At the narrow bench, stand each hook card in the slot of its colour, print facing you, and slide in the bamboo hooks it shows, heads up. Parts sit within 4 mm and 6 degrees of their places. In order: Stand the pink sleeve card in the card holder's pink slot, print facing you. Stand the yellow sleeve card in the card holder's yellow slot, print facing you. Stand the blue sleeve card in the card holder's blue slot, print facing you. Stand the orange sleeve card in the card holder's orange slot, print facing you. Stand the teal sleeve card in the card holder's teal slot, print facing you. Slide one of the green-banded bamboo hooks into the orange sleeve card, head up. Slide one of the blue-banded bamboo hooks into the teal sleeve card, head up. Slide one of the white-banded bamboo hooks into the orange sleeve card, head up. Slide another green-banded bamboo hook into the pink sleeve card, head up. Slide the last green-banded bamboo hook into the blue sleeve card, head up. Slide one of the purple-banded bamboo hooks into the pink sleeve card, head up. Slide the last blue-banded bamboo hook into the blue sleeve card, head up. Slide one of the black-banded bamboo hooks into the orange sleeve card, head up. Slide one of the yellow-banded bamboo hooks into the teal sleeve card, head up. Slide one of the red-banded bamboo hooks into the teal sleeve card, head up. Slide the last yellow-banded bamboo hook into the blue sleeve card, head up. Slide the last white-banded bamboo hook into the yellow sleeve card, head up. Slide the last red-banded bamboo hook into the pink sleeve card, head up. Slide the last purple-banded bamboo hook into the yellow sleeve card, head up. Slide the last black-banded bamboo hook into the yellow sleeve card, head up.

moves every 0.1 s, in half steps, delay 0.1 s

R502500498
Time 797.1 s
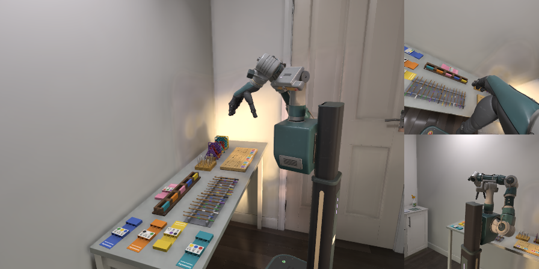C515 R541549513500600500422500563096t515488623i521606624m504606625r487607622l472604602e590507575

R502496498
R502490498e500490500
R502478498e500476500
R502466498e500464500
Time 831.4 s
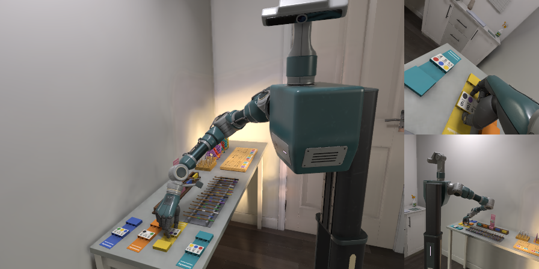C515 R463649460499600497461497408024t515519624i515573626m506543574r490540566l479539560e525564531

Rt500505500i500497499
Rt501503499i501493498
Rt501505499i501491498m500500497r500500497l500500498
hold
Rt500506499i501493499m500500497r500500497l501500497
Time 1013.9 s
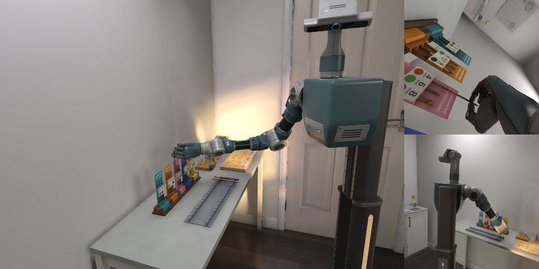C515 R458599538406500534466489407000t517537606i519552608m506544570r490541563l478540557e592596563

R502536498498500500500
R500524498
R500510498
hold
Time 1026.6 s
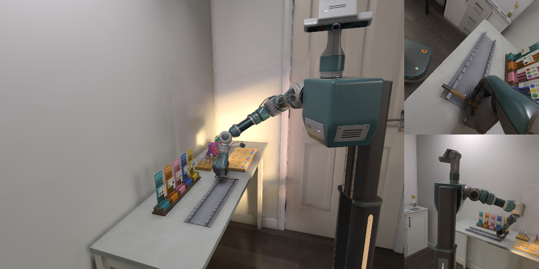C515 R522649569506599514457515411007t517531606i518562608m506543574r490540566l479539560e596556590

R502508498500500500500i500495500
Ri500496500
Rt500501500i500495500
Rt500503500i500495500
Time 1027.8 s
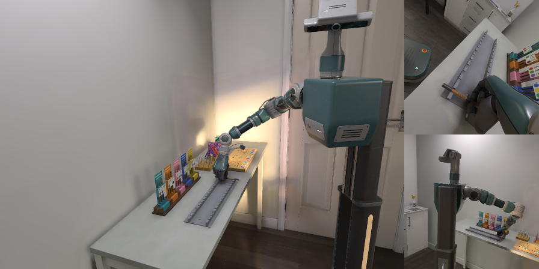C515 R522650569506599514457515411000t517534606i519555608m506543572r490540564l479539558e596557590

R500486498m500500498r500501498l500501498
R502476498t500502499
R502468498m500500499
R502462498
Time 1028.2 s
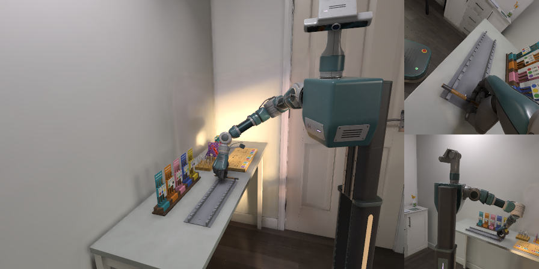C515 R522648569506599514457515411000t517535606i519555608m507543570r490541562l479540556e597554591

R494456499503502507500
R479450502506504518500
R466444505513504536500
R456438507519506553500
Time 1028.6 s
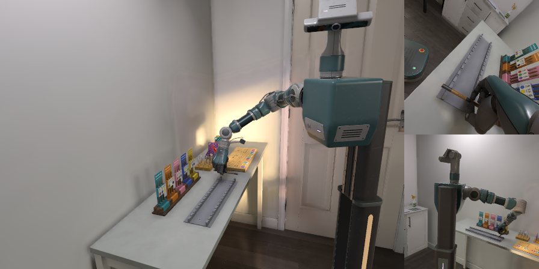C515 R518637570494598518454513412000t517535606i519555608m507543570r490541562l479540556e597543593

R452436506523506564500
R449434507526504569500
R450436512528502570500
R450434512530500570500
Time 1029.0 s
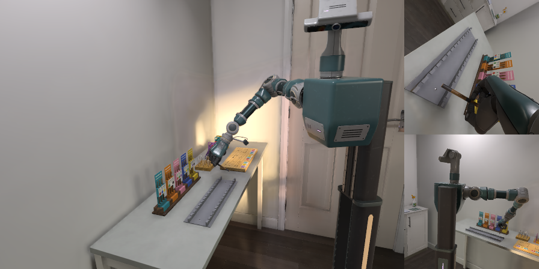C515 R506624573454582534447505416000t517535606i519555608m507543570r490541562l479540556e596524594

R449434507528494570500
R451434510528490570500
R450436512528488570500
R452438514528486570500
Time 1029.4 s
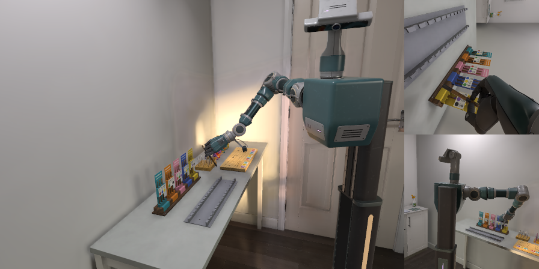C515 R496612576424550543450497414000t517535606i519555608m507543570r490541562l479540556e597526594

R451444518524484567500
R453450518520482560500
R457464517516486547500
R464478513511490531500
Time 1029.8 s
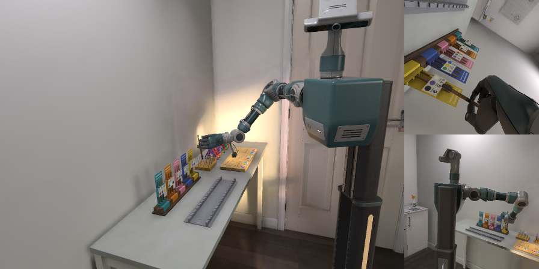C515 R486599580408506538462491408000t517535606i519555608m507543570r490541562l479540556e597540594

R475490509506496518500
hold
R500498500502500502500
hold
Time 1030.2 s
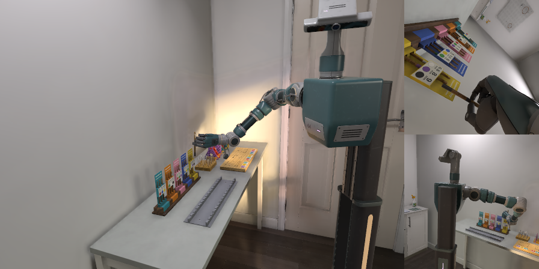C515 R481597582407494535465490407000t517535606i519555608m507543570r490541562l479540556e597545593

hold
hold
R491502502
R482506506502500498500
R480508506
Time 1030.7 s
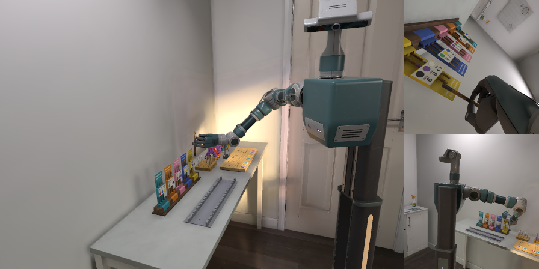C515 R479598582407494535465491407000t517535606i519555608m507543570r490541562l479540556e596548592

R485508505502500498500
R494510501
R500514500
R503520497
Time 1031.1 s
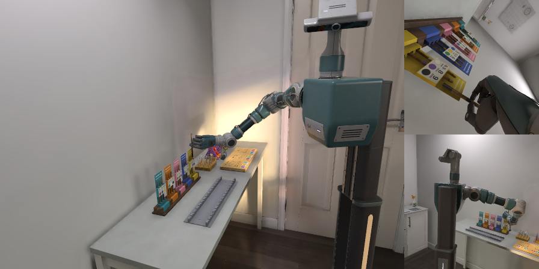C515 R477600583407495535465492407000t517535606i519555608m507543570r490541562l479540556e595551592

R503520497
R503514497
hold
hold
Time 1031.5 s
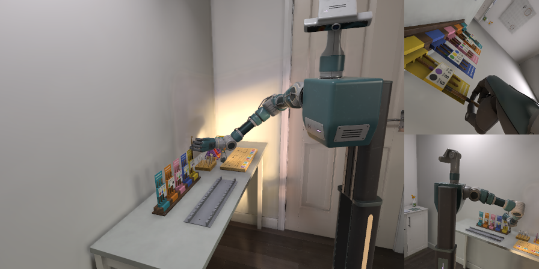C515 R477604583407495535465492407000t517535606i519555608m507543570r490541562l479540556e595554591

hold
hold
R502498498t500502500i500497499m500500499
R502500498
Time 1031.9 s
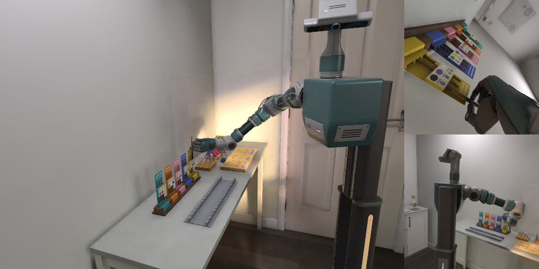C515 R477604583407495535465492407000t517535606i519555608m507543570r490541562l479540556e595554591

R505504497501500504500
R507508497
R507512497501500504500
R505516497
